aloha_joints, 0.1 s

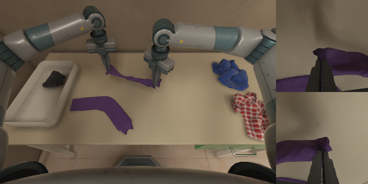R joints 84 29 -86 115 -94 94 -48, 522 -86 944, 0 -1 -100, -72 -70 1, 4. L joints 80 34 -78 98 -97 96 -112, 629 169 944, 1 -1 -100, 11 -99 1, 3. Torso joints 709. Base. Head 0 55. Camera 129 1 1423, 57 0 -82, 0 -100 0
[1.402, 0.595, -1.368, 1.706, -1.701, 1.682, -1.947, 0.03, 1.473, 0.501, -1.498, 2.004, -1.643, 1.638, -0.843, 0.03, 0.709, 0.000, 0.000, 0.000, 0.001, 0.959]

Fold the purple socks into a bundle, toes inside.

[1.390, 0.698, -1.359, 1.783, -1.685, 1.683, -1.986, 0.01, 1.467, 0.406, -1.498, 2.015, -1.646, 1.641, -0.728, 0.04, 0.709, 0.000, 0.000, 0.000, 0.004, 0.958]
